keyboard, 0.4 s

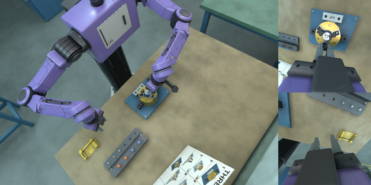R -305 765 194, 0 100 0, -25 0 -97, 40. L -49 771 355, -28 96 -4, 65 22 73, 14. Base. Camera 898, -14 90 42, 99 15 0

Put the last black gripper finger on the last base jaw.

L> a1 f2 s1 x7
